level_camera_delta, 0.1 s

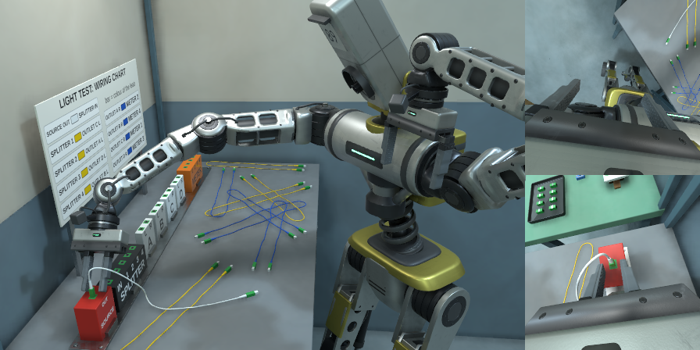R -381 616 865, -6 76 -65, -100 0 10, 28. L 258 339 809, -10 100 0, -50 -5 86, 110. Base. Camera 726, -1 39 92, 100 3 0

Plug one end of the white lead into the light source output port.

R500501500500500500503 L500500500 B500500500
